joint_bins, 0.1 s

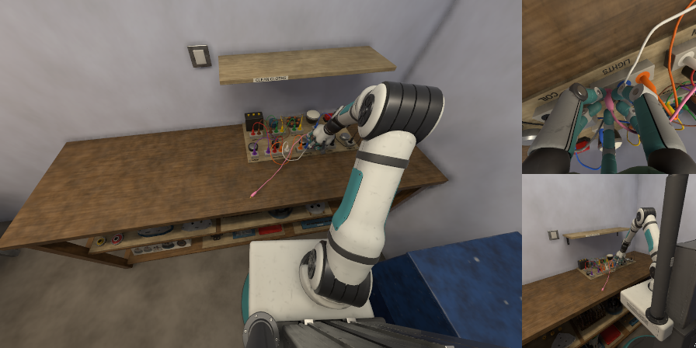R joints 17 33 99 28 34 -60, 679 -117 60, 36 17 -92, 85 34 39, 24, tips 0 -21 147, 19 -6 146, 11 16 146, -12 16 146, -19 -6 146. Torso joints 587. Base. Camera 16 184 723, 58 -2 -82, -3 -100 0

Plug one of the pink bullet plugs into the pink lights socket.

131 123 134 137 126 117 43 128 128 128 128 128 128 129 128 128 128 128 128 128 128 128 128 128 128 128
